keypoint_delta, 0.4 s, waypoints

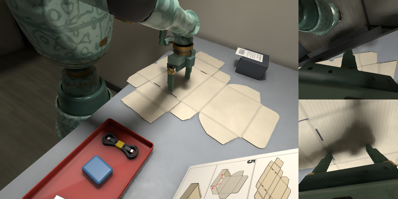R 162 418 549, 12 99 -11, 68 0 73, 102. L 99 382 794, 0 100 1, 94 -1 34, 0. Base. Camera 1263, 7 69 72, 99 -10 0

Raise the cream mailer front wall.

R500500500 L519520487504500500495499499 B500500500
